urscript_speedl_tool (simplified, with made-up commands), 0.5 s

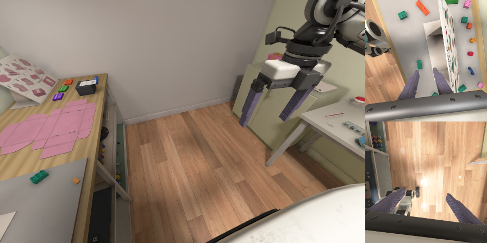R 247 261 287, 0 100 0, 98 0 19, 128. L -520 273 -59, -1 100 -1, -98 -1 -21, 44. Base. Head -20 43. Camera 567, 0 69 73, 100 0 0

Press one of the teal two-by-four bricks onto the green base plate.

right: speedl(in_tool([0.000, 0.000, 0.000, 0.00, 0.00, 0.00]), a=5)
right: rq_move(0)
left: speedl(in_tool([-0.042, -0.059, 0.222, 0.00, 0.00, 0.00]), a=5)
left: rq_move(168)
set_base([0.000, 0.000, 0.000])
set_head([0.00, 0.00])
